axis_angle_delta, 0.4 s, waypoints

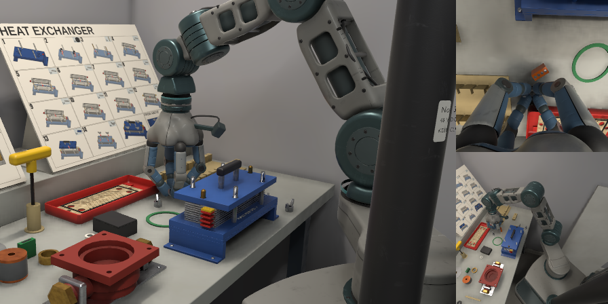R 576 112 20, 0 0 -100, 17 99 0, 11, tips 0 -15 156, 15 0 157, 0 15 157, -14 0 157. Base. Camera -356 491 369, 85 -45 -26, -46 -89 5

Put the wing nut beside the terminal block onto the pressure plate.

position: 0.0 0.0 2.8; gripper: 0.0; thumb: 0.0 0.6 -0.3; index: -1.1 0.0 -0.6; middle: 0.0 -1.1 -0.5; ring: 1.2 0.0 -0.6
base: 0.0 0.0 0.0
